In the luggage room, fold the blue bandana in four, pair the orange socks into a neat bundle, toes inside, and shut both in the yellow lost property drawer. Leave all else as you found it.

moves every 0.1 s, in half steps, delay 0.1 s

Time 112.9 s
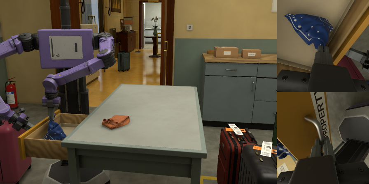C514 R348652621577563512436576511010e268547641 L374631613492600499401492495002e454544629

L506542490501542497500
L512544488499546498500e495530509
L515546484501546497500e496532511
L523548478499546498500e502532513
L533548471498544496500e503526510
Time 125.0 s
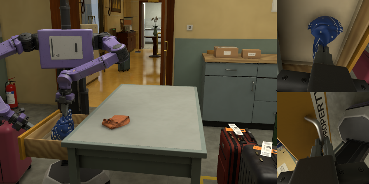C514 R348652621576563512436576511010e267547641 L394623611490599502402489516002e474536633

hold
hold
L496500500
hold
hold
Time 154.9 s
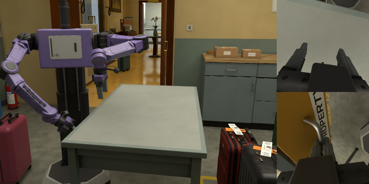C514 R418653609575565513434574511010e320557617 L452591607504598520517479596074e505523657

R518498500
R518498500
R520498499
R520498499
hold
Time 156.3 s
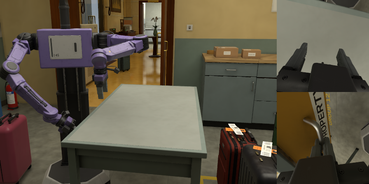C514 R419653609575565513434574511010e322558617 L452591607504598520517479596074e506523658

L504502500
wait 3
R516498501
R518498500
R520498499
R520498499
R520498499
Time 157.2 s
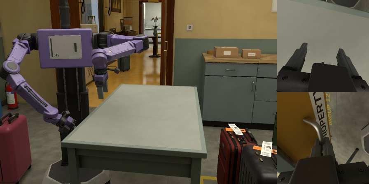C514 R420653609575565513434574511010e322558617 L452591607504598520517479596074e506524658

R520498499
R521498499
R521498499
R524498499
R503500501
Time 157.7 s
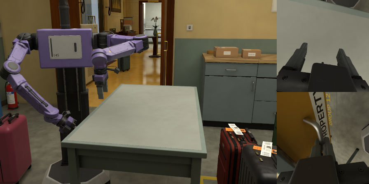C514 R420653609575565513434574511010e323558617 L452591607504598520517479596074e506524658

hold
hold
R503500501500500500500
hold
hold
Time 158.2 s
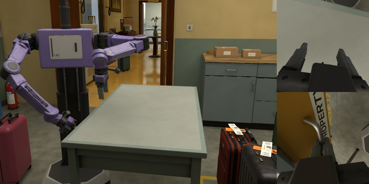C514 R420653609575565513434574511010e322558617 L453591607504598520517479596074e506524658

R504496503502500499500
R501496502501502497510
R501494502501502497506 L500500500
R496496500502500499508
R493494499500500500500
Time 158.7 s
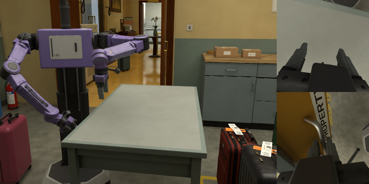C514 R421653609575564513434575512016e322558617 L453591607504598520517479596074e506524658

R490492498 L500500500
R481484498
R471472496
R453456494
R439440489
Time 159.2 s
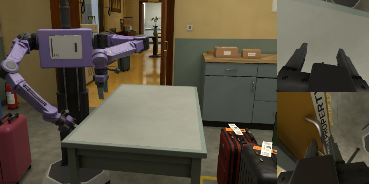C514 R418650608575565513434574512028e317554615 L453591607504598520517479596074e506524658

R428426488
R425416487
R423410488
R429408490
R436414491
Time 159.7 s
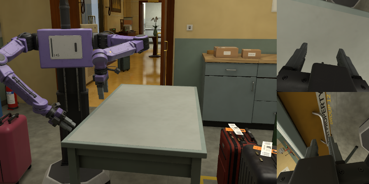C514 R404636606575565512434574512028e303540613 L453591607504598520517479596074e506524658

R448426494
R464450495
R481472498
R493488499
hold
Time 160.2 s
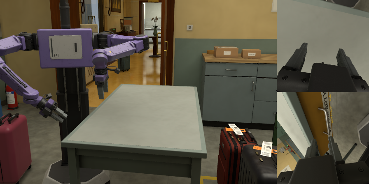C514 R396625605575564513434574512028e296531614 L453591607504598520517479596074e506524658

hold
hold
hold
hold
hold
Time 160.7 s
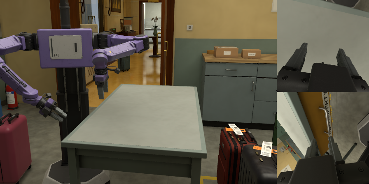C514 R396624605575564513434574512028e296531614 L453591607504598520517479596074e506524658

hold
hold
hold
hold
hold
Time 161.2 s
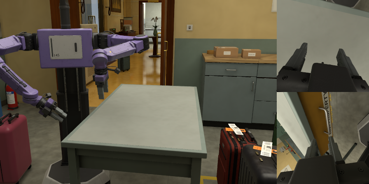C514 R396624605575564513434574512028e296531614 L453591607504598520517479596074e506524658

done
